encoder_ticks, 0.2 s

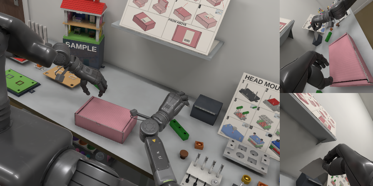R joints 38 36 -40 101 -51 -55 84, 653 -271 170, 89 -26 -38, 37 -10 92, 0, tips 15 43 123, 21 53 125, 4 55 125, -12 52 121, -28 51 110. L joints 103 41 -101 98 94 -37 -18, 553 73 130, 25 -3 -97, -33 94 -12, 36, tips 15 -22 124, 21 -72 125, 4 -73 125, -12 -73 121, -27 -75 109. Torso joints 225. Base. Camera -232 -383 793, 78 25 -58, 39 -91 13
2482,2455,1591,3201,1463,1427,3009,0,15,43,123,21,53,125,4,55,125,-12,52,121,-28,51,110,3222,2512,895,3162,3123,1624,1842,36,15,-22,124,21,-72,125,4,-73,125,-12,-73,121,-27,-75,109,225,0,0,2048

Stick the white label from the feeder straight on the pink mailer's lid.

2467,2424,1549,3273,1443,1372,2946,0,17,55,119,20,44,121,4,51,123,-12,52,121,-28,50,110,3156,2471,1013,2997,3309,1425,1470,36,14,-22,124,21,-71,125,4,-73,125,-12,-73,121,-27,-75,110,224,0,0,2048
